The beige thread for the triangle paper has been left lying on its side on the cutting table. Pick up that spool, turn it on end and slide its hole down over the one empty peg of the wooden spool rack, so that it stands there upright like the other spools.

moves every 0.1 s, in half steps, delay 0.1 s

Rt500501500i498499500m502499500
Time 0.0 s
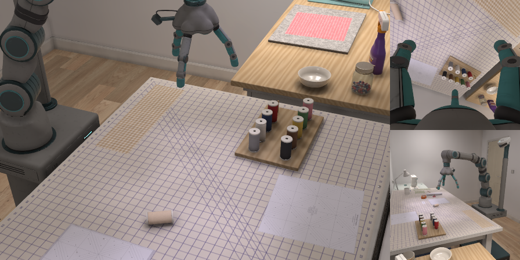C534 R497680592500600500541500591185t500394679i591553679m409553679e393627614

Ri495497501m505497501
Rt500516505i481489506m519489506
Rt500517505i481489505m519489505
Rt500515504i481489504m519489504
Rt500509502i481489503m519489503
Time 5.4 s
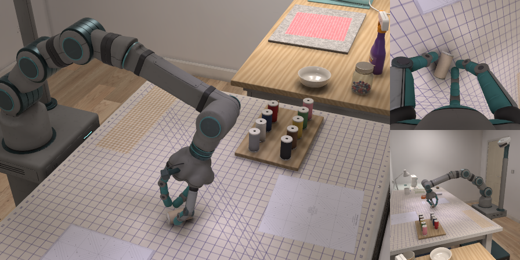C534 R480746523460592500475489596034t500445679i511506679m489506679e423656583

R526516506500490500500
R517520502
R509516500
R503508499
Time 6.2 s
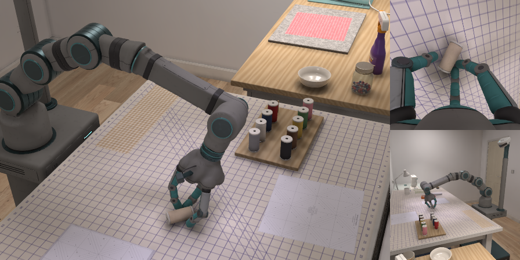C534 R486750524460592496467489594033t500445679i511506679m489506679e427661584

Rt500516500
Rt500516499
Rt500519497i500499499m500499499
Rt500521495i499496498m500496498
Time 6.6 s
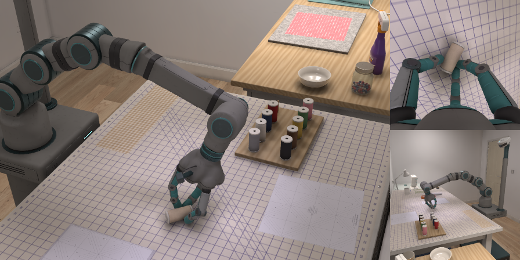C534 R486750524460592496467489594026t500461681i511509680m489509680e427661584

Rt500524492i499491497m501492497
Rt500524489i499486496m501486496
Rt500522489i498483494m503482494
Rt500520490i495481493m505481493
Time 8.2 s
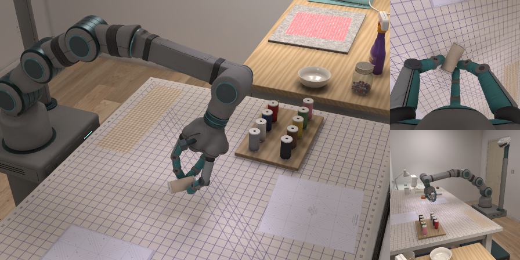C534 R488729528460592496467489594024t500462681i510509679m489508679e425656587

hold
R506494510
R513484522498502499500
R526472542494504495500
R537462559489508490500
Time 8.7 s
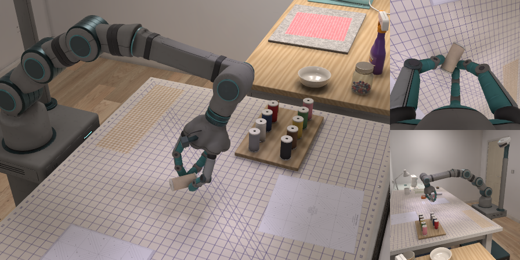C534 R490728531460592496468490594024t500462681i510509679m489508679e426656588

R547456575481514484500
R553456582472522475500
R553460587469526469500
R551468586469528464500
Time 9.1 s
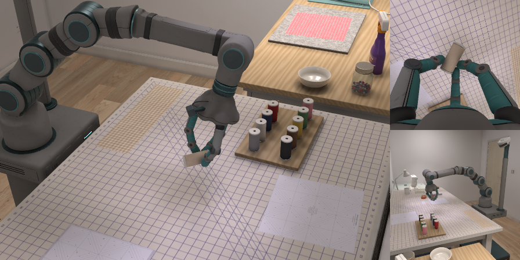C534 R502718548474595484481511597024t500462681i510509679m489508679e420646602

R551476586469530460500
R551482586471530459500
R553488587474528458500
R553494587475528456500
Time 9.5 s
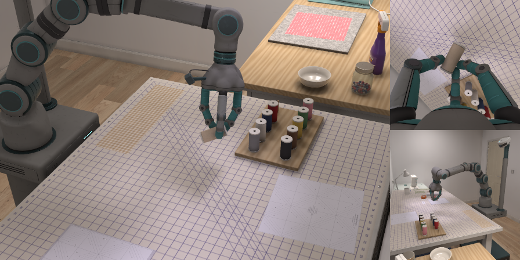C534 R514713566496594465510535593024t500462681i510509679m489508679e411637614

R552498589476528454500
R552502589477526453500
R553504587480524450500
R553502587483524449500
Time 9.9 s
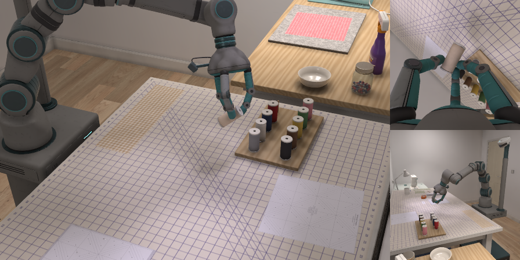C534 R526713585518583447542542581024t500462681i510509679m489508679e407636623

R553502587486522448500
R555504586486520448500
R555504586487518446500
R555506586488516445500
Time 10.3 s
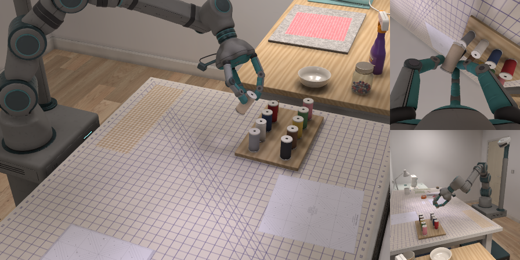C534 R537712602535568436566531569024t500462681i510509679m489508679e408639629

R560502591490514448500
R561504596493510456500
R559508592495506470500
R556512584497502483500
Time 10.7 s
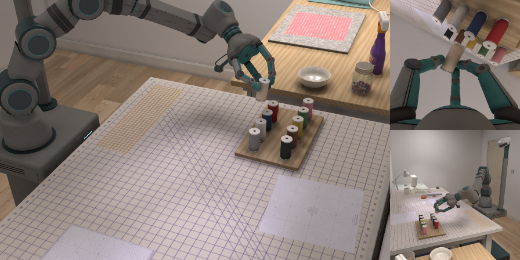C534 R551712622549547427580508559024t500462681i510509679m489508679e417650639

R553520576498500490500
R546538568
R535552551
R521542529
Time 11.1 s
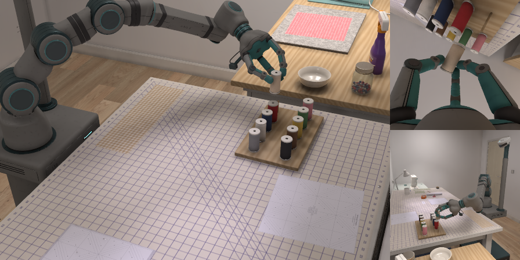C534 R562718640551542425582502557024t500462681i510509679m489508679e428667650

R510528512
R504514506
R501508503
hold
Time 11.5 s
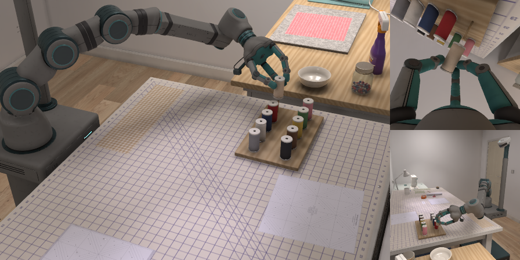C534 R565725644552542425582502558024t500462681i510509679m489508679e431675653

hold
hold
R500504500
R499510502498500499500
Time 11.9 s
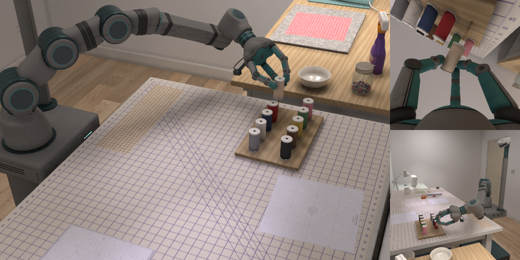C534 R565725644552542426581502558024t500462681i510509679m489508679e431675653

R499520502
R499526502499500497500
R500528500
R500528500
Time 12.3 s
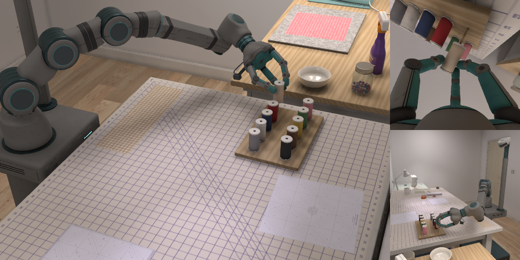C534 R565730644553540425581502558024t500462681i510509679m489508679e432677653

R500528500
R500528500
R500528500
R500526500
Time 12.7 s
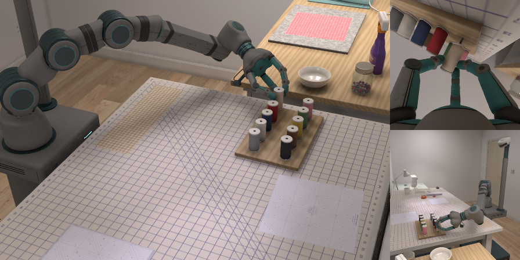C534 R565736644553540425581502558024t500462681i510509679m489508679e432680653

R500520500
R498514499
hold
hold
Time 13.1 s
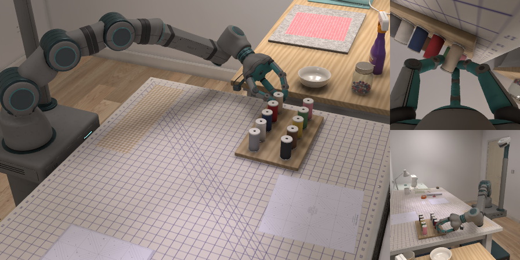C534 R565740644553540425581501558024t500462681i510509679m489508679e433681654

Rt500488499i508504500m492504500
Rt500486498
R500500500t500486498m493505500
Rt500491500i507505500m493505500
Rt500502501i508505500m492505500
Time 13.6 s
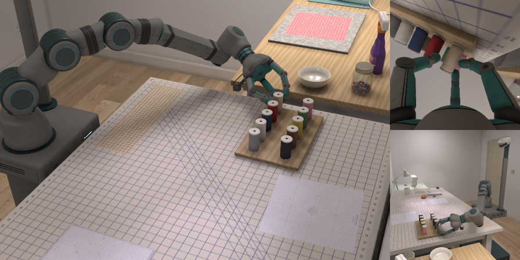C534 R565740644553540425581502558044t500448679i517512679m482512679e433682654

Rt500507500i507503500m494502500
Rt500509500i504501501
Ri502499500
Rt500503500i501499500
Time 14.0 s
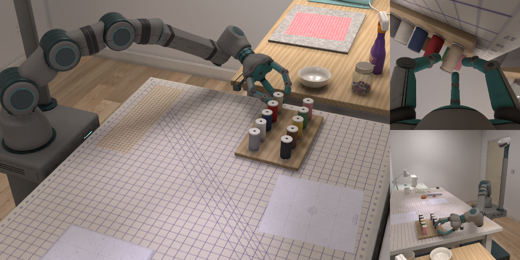C534 R565740644553540425581501558050t500453679i524516679m476515679e433682654

hold
Rt500501500
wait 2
R498494499
R496488498
R498474499
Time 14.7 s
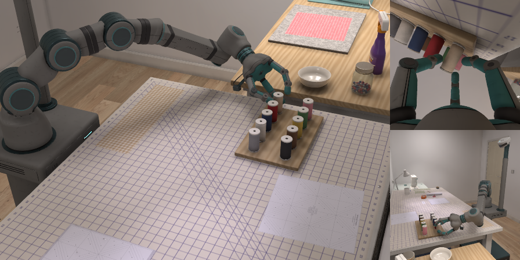C534 R565740644553540425581502558048t500456679i525515679m475515679e433681654

R498460499
R496438503
R488424505
R465422516
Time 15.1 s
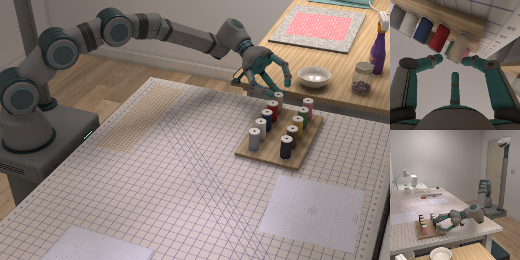C534 R564731644553540425581502558048t500456679i525515679m475515679e431677653

R441436528
R433450531
R439460528
R455474518499502502500
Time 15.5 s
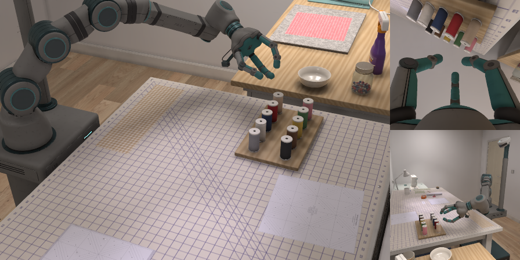C534 R553717650553540426581501559048t500457679i525515679m475515679e422663653

R473486513
R488496505
hold
hold
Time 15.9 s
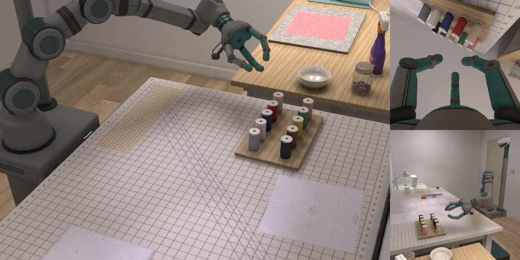C534 R547713653553540425581502558048t500457679i525515679m475515679e418658653

hold
hold
hold
hold
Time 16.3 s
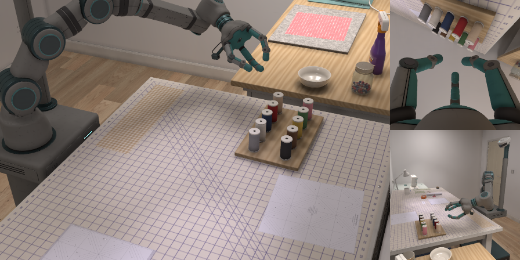C534 R547713652552540425581502558048t500457679i525515679m475515679e418658653

hold
hold
hold
hold
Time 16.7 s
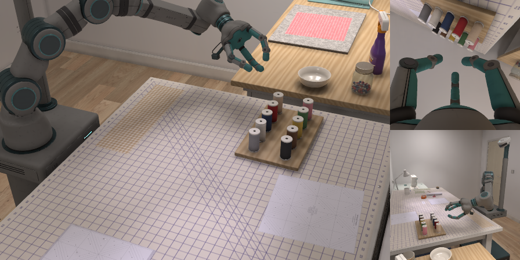C534 R547713652552540425581502558048t500457679i525515679m475515679e418658653

done
